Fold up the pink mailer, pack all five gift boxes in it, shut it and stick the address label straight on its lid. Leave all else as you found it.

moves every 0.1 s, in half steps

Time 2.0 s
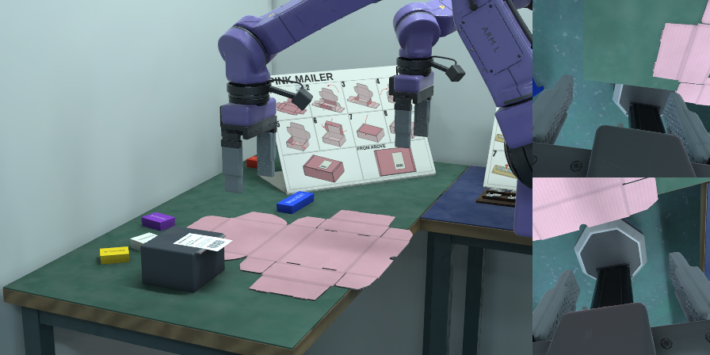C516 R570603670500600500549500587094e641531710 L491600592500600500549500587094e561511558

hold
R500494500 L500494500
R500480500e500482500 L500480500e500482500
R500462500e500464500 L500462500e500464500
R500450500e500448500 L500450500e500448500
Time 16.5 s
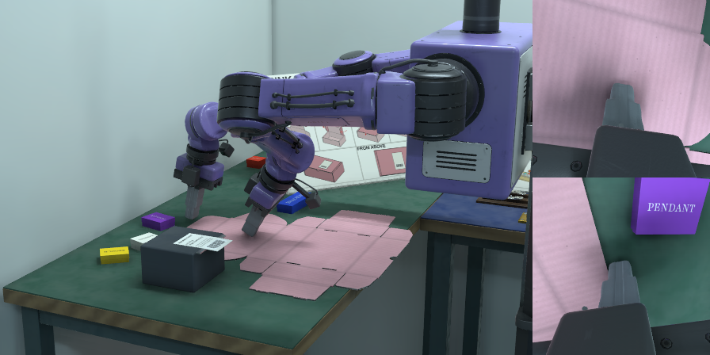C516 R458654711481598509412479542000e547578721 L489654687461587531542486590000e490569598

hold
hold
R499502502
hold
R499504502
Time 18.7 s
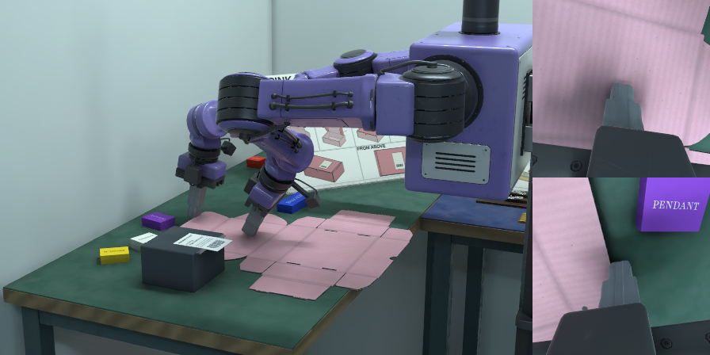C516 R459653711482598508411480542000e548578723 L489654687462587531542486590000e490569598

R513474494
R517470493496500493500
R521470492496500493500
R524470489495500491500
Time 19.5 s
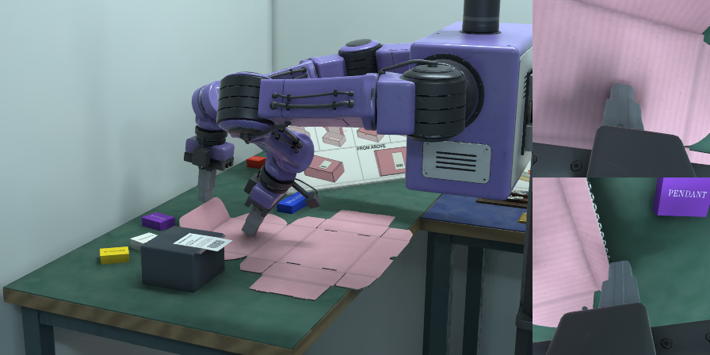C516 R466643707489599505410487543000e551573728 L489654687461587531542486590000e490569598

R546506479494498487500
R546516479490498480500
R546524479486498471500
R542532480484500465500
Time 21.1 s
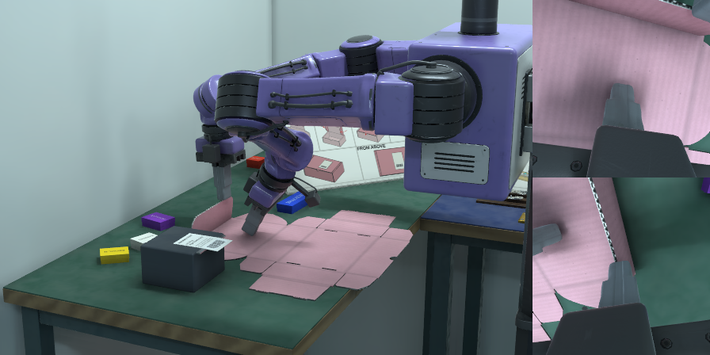C516 R476642705506600497412507548000e552571730 L489654687462587531542487590000e490568598

R512478551508542514500 L485458475492500494500e491472474
R520492551504546507500 L477468463489500491500e488480464
R522498550501550504500e535490536 L469482455487500489500
R526506551500550500500e529498531 L465494449484500488500
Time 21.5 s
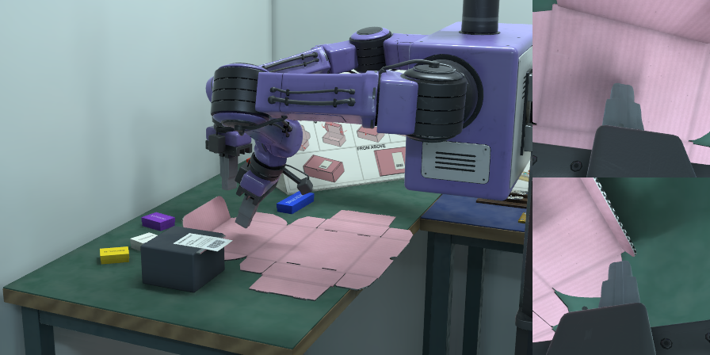C516 R479639714499600500430499571000e558567737 L485648681467591525541490591000e488564592

R528510548500550500500e529498529 L465500449484500488500
R529510544500550500500e528500528 L465502449484502488500
R529510540500550500500 L465502449484502488500
R530510533498550501500 L465504447484500488500
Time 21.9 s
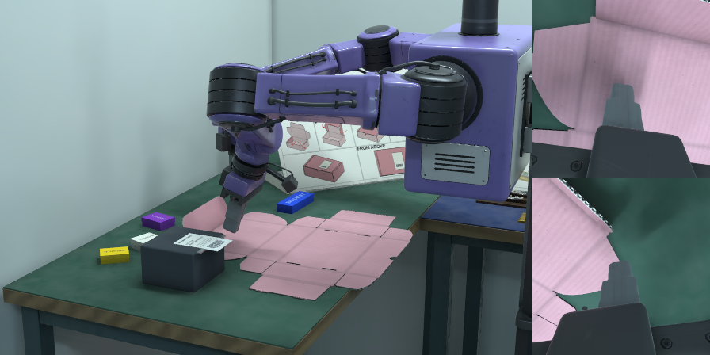C516 R484640721499600501453499588000e563567742 L479648672473595517541495591000e487563586

R529514529498550501500 L467506447484500488500
R530516525500550500500 L467506447484500488500
R528516519500548500500 L467506449484500488500
R529516515501548502500 L465504447484500488500
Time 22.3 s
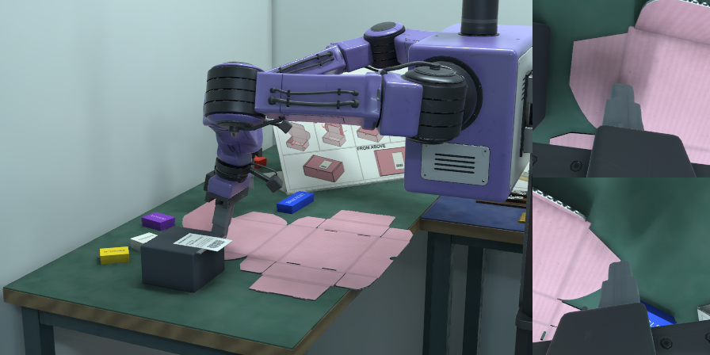C516 R488643725499600500476499597000e567566745 L474649665479597510541500591000e487562582

R529518509499548502500e526502518 L467506447484500488500e498504484
R530520504499550502500e526504518 L465506447484500488500e497508482
R529522500499550502500 L468508451484500488500e499508488
R529522498501550504500 L469508455485500490500e499508490
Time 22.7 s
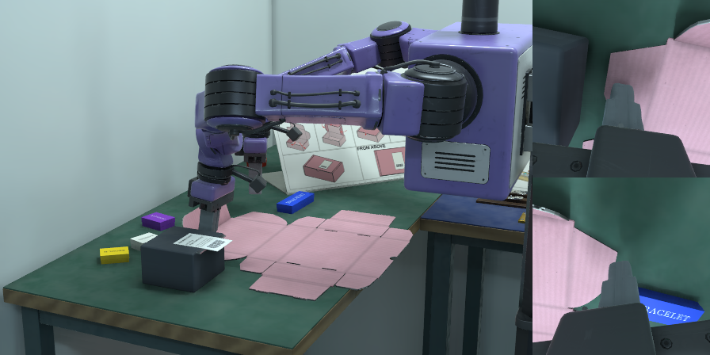C516 R493646726497600501507500600000e571566748 L468650656487599500542505591000e486563579

R529524498501550504500 L474512459487500491500
R530526496501550504500 L481516468490500492500
R526530497499546502500 L485518477
R522538496499538502500 L492520488495500497500
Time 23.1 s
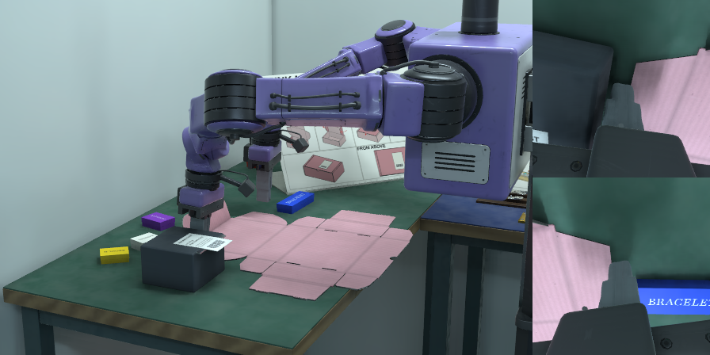C516 R498650726496600502534500594000e574565750 L465652650491599495542509590000e486564578

R515540496499526502500 L496518495498500499500
R510530497 L499514498
R504516499500506500500
L500502500
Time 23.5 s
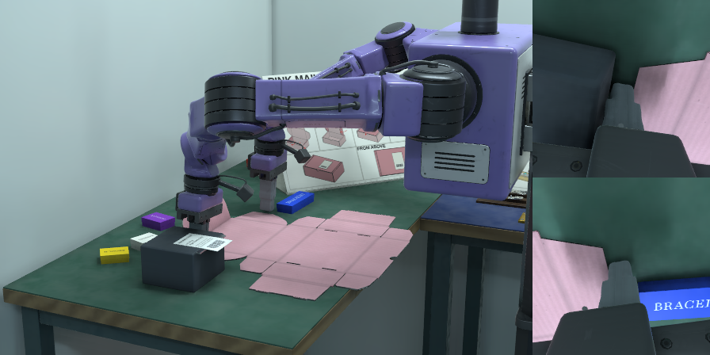C516 R499655725495600502542500591000e575567750 L465655650491599494542509590000e486565579

hold
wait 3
R501498498
R503498497
hold
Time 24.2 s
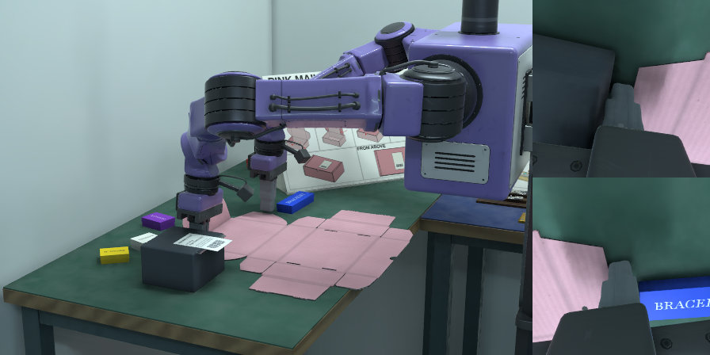C516 R500655725496600502542500591000e574567750 L465655650491599494542509590000e486565579

hold
hold
R498504501 L500506500
R498508499 L501510502502500499500
R497510497 L501514502
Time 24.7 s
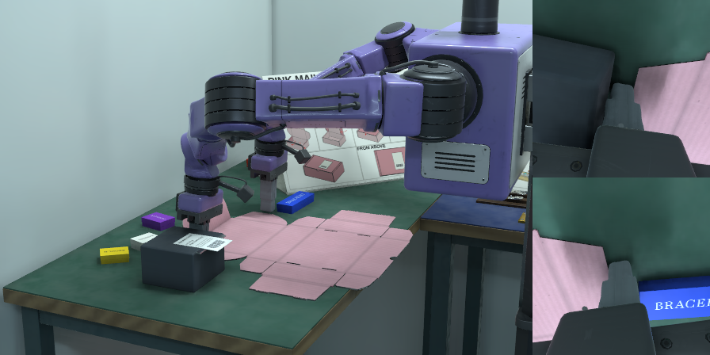C516 R500655725496600502542500591000e574567750 L465655650491599494542509590000e486566579

R498510494501502502500 L501512504
R498508494e498510499 L501508504
R498506494 L504504505
R497504497500500500500
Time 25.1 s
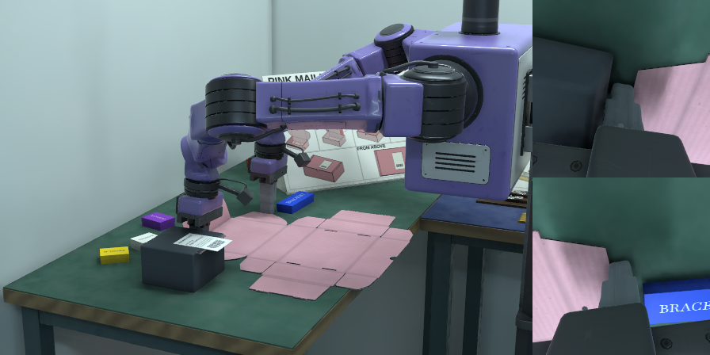C516 R499657724495600503543500590000e574568750 L465656650491599495542509590000e486566579

R497504497 L504504507
R497502497
hold
R498498499 L504500505
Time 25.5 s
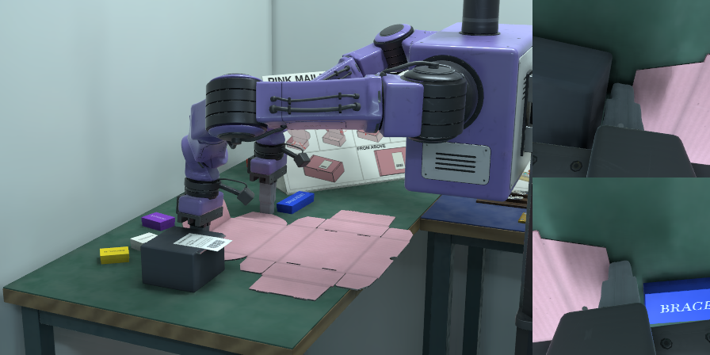C516 R499657724495600503543499590000e574568750 L465656651491599494542509590000e486566580

R498494499 L504496505
R498488499 L504490505
R499484496 L504484505
R498480494 L504480505
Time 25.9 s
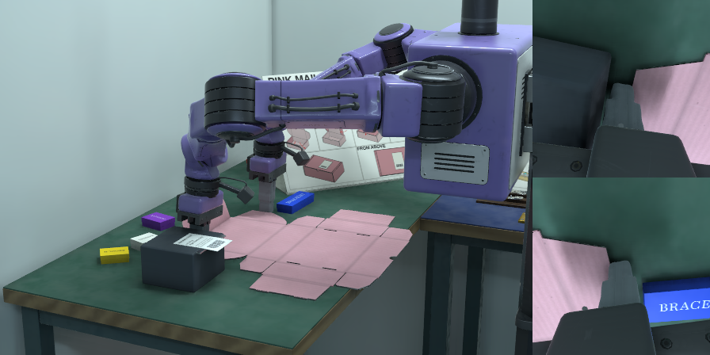C516 R499656724495600503543499590000e574567750 L465656651491599494542509590000e486566580

R500478492 L506478507
R497474488 L506476509503502497500
R494472487 L508472512505502496500e499496490
R493470483 L509470516509500495500
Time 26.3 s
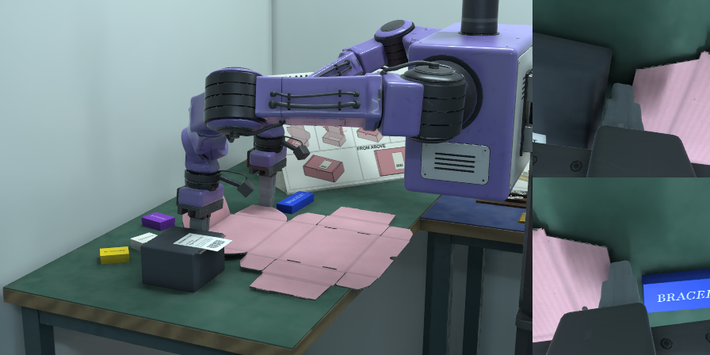C516 R499652724495600503543499590000e574565750 L465652651491599495542509590000e486564579

R492468479e496494499 L510468520511500495500
R489468474496500501500e497492497 L513470525514500492500
R488472470494500502500e495496497 L514472529514502492500
R485478467491500505500 L517480533516500491500
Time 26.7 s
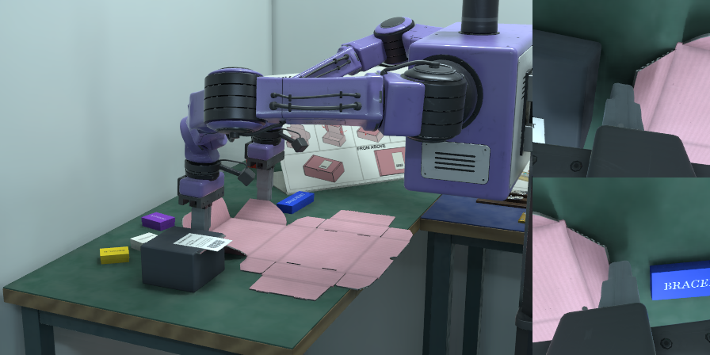C516 R498647721495600502543500590000e573564749 L466647654495600501542502591000e486563577

R481486462485500506500 L519486538518500491500
R480494458484500509500 L522494542518500491500
R477500454482500509500 L523500546518502491500
R477502454482500509500 L521502546518500491500
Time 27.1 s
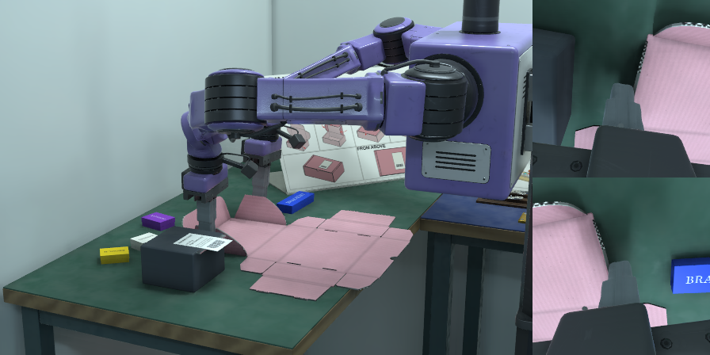C516 R495645714491599495543508590000e572564749 L469645661499599510542491590000e486564577

R480504456480500510500 L520504544520500490500
R482510457480500510500 L519508540520500490500e501528496
R483516461480500510500 L519514538521500492500
R484522465485500506500 L516520535517500493500
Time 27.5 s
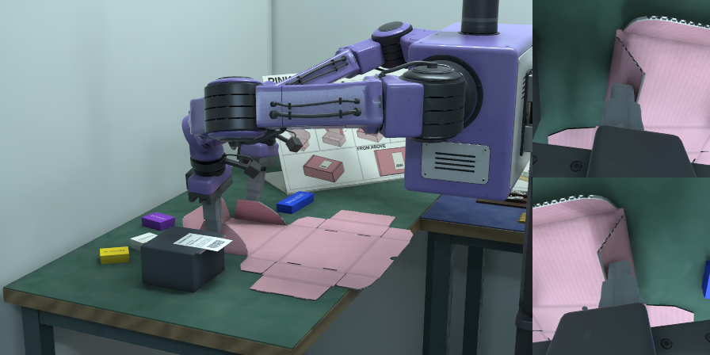C516 R491646707486598484542520589000e572567749 L473646667504598521542479589000e486567577

R485526469489500505500 L515524533511500495500
R486530473 L514528529
R490530478 L513532524
R491528484 L509530516
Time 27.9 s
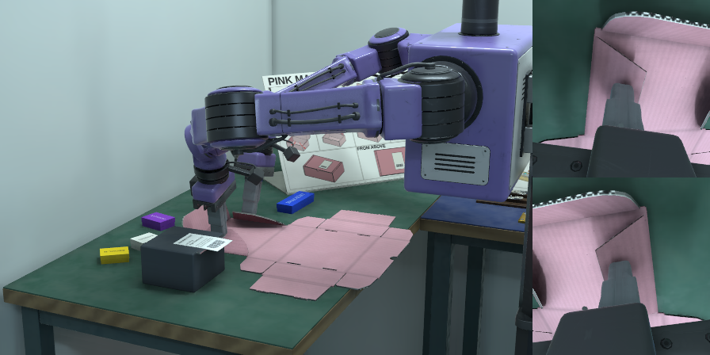C516 R489651703484597479541525587000e570570747 L475651672506597525541474587000e487571580

R495526489e492518492 L505526511
R496520493 L504520507
R498516494 L504516505
hold
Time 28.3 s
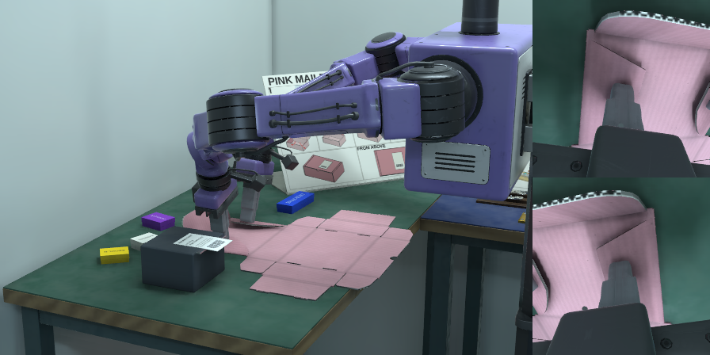C516 R488654701484597479541525587000e568572746 L475654674506597525541474587000e487572582

R499506498
hold
hold
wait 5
R502496499 L502496499
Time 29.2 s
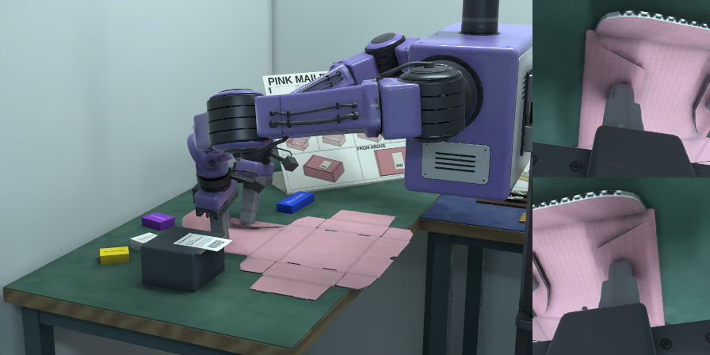C516 R488654701484597480541525587000e568572746 L476654674506597525541475588000e487572583

R508460506501500496500 L502460491497500497500e497484490
R520420511504498491500 L504422478491502496500e495458483
R546400518511498487500 L516402452483502498500e493440467
R578410518516498483500e521458515 L534410427476502502500e497432457
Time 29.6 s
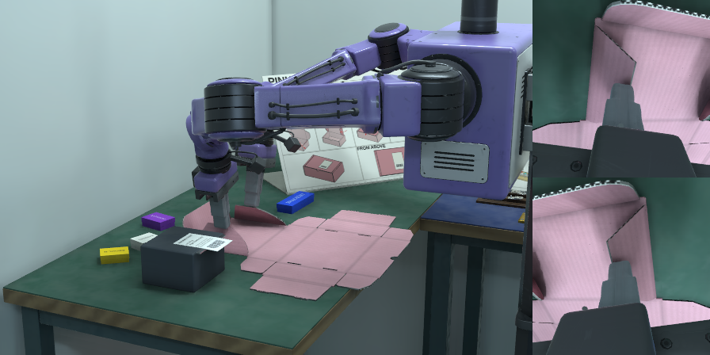C516 R492643703489598482542521588000e570567747 L477643670507598520542479588000e486567580

R609446518524500481500e549448528 L555444404471502508500e499436452
R628480519526500482500e555458528 L566480391470500510500e502448448
R633514530525500487500e564472530 L561514382472500512500e504466439
R626536542520500488500e571494532 L549538377477500508500e506486432
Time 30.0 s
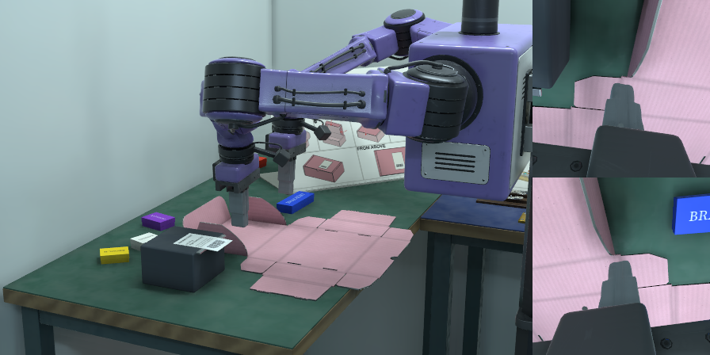C516 R512640707497600496543505590000e579560752 L486640652501600505543495590000e487558571

R610556555512500492500e577514531 L529556380e508508423
R591568560e576528527 L512566391492500502500e511522425
R563572549 L503570420e508530446
R539566531 L501564450e505530472
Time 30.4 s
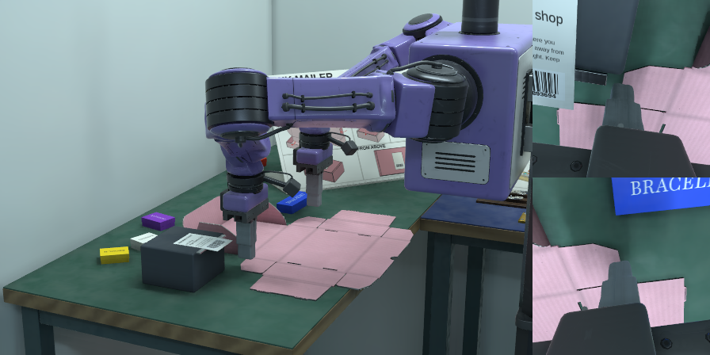C516 R526651715499600500543501590000e591563757 L489651636500600501543499590000e488561559

R519544516 L501546475e502520491
R508524506 Le501514496
hold
hold
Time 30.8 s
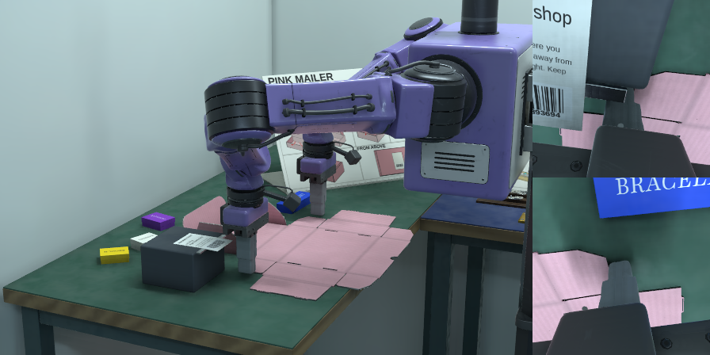C516 R528655716500600500543500590000e592565757 L489655634500600500543500590000e488564558

hold
hold
R500506500 L502506501
R500510500502498499500 L503510503
R499512498 L503512503
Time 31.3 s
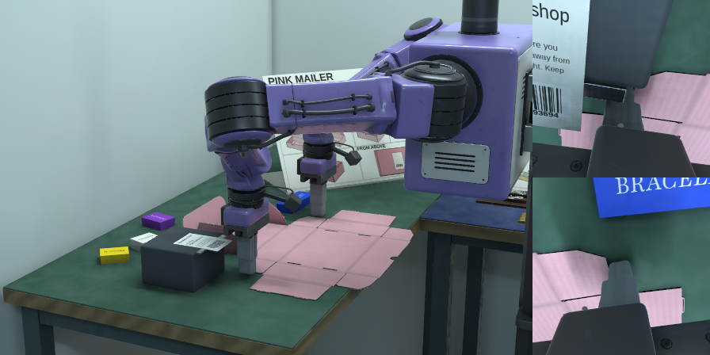C516 R528656716500600500543500590000e592565757 L489656634500600500543500590000e488564558

R499510496 L504510505
R498506494 L504508505
R498504494 L504504505
R498502494 L504504505
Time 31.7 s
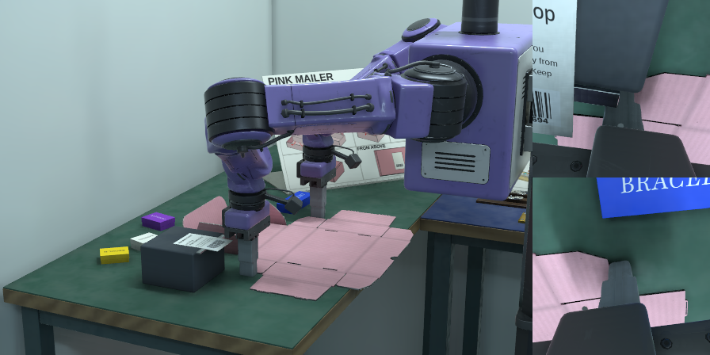C516 R527657716500600501542499591000e591566757 L489657635500600500543500590000e488564559

hold
R497502497 L502502506
R497500497
R497498497 L502498506
R497492497 L502494506
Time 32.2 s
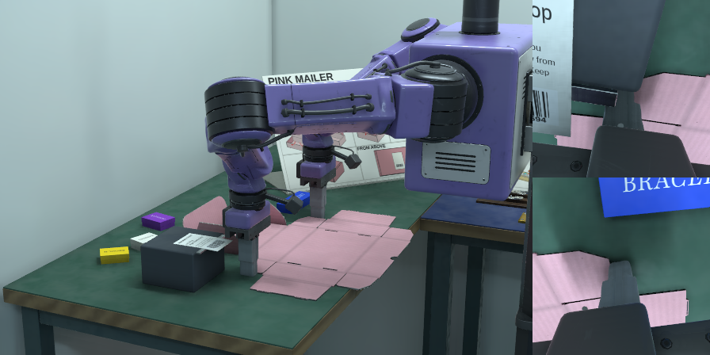C516 R527657716500600501542499591000e590566757 L490657635500600500543501590000e488564560

R497486497 L502488506
R498480494 L504480505
R500478492 L504476505
R498474492498500501500 L504474507
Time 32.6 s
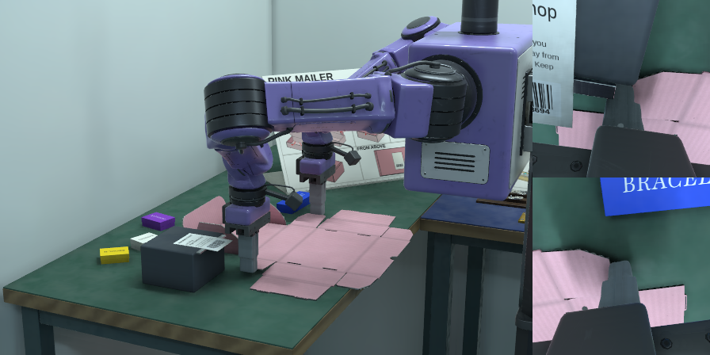C516 R527654715500600501542499591000e591564757 L490654635500600500542501591000e488563560

R495472491 L505472511
R494470487 L506468513
R493466483 L509464516
R490464480 L510464520e500488506
